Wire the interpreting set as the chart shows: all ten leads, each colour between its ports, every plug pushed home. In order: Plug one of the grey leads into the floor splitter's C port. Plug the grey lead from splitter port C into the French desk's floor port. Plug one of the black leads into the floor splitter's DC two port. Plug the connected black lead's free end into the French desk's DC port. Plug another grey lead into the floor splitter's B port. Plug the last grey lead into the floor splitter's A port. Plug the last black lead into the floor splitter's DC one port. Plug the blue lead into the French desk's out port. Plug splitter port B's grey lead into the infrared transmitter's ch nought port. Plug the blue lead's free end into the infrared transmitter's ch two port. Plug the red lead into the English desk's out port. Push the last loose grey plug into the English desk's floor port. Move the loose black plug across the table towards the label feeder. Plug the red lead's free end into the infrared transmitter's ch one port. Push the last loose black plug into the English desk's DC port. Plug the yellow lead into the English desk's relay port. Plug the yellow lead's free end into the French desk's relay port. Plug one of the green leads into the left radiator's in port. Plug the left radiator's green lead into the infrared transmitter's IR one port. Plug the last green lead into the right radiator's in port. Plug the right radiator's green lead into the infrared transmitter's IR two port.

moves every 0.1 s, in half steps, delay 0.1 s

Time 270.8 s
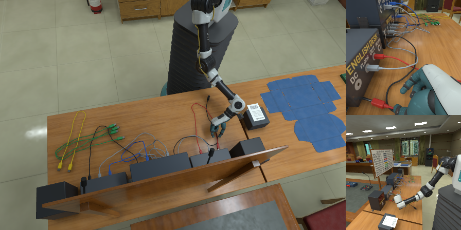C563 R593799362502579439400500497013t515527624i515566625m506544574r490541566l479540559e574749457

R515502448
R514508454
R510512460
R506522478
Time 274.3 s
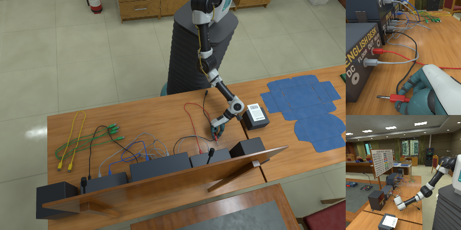C563 R591802368502579438400500496001t515536624i521558626m506545562r490542556l478542551e570753463

R489442531t505529487i501472485
R486426517500496500500t506532485i505469484
R476414497500490500500
R459406479500484500500i506470485
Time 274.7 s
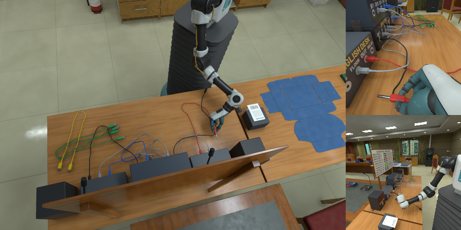C563 R589790372504579438400500493001t516536624i516558625m506545562r490543556l478542550e563755466

R442404465498478501500t503530487i506472486
R434402459498474501500t502523491i504478491r500501500
R437406459498474501500t501516495i503485495
R441410459500476500500
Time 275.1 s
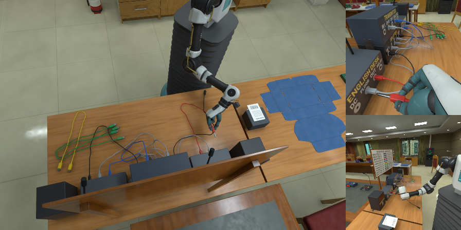C563 R579775366512578439402500480001t516536624i516558626m506545562r490543556l478542550e544751458

R452424467500480500500i502484494
R464440476500484500500
R479462486498490501500
hold
